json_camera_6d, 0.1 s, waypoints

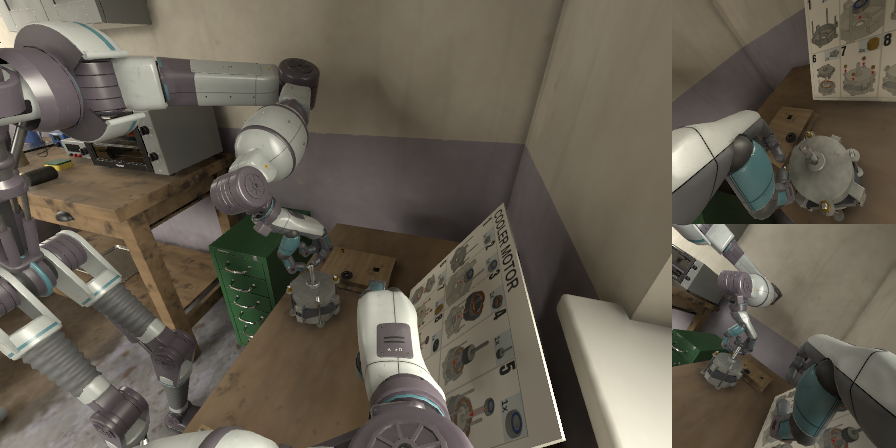R 62 163 438, 11 42 90, 7 -91 42, 19, tips 24 31 133, 25 86 135, 8 54 93. L -67 104 732, 4 87 49, -84 29 -46, 3, tips 24 -42 133, 27 -75 135, 9 -54 88. Base. Camera 535, -4 -86 -51
{"right": {"position": [0.062, 0.163, 0.438], "rotation": [-0.992, -0.021, 0.126, 0.072, -0.907, 0.415], "gripper": 0.019, "thumb": [0.024, 0.031, 0.133], "index": [0.025, 0.086, 0.135], "middle": [0.008, 0.054, 0.093]}, "left": {"position": [-0.067, 0.104, 0.732], "rotation": [0.544, 0.395, -0.741, -0.839, 0.294, -0.459], "gripper": 0.003, "thumb": [0.024, -0.042, 0.133], "index": [0.027, -0.075, 0.135], "middle": [0.009, -0.054, 0.088]}, "base": [0.000, 0.000, 0.000]}

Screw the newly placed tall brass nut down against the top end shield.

{"right": {"position": [0.061, 0.164, 0.439], "rotation": [-0.991, -0.028, 0.129, 0.080, -0.904, 0.420], "gripper": 0.019, "thumb": [0.024, 0.030, 0.133], "index": [0.025, 0.086, 0.135], "middle": [0.008, 0.055, 0.093]}, "left": {"position": [-0.068, 0.106, 0.730], "rotation": [0.874, 0.212, -0.438, -0.484, 0.460, -0.744], "gripper": 0.001, "thumb": [0.024, -0.047, 0.133], "index": [0.028, -0.070, 0.135], "middle": [0.008, -0.054, 0.093]}, "base": [0.001, 0.000, 0.000]}
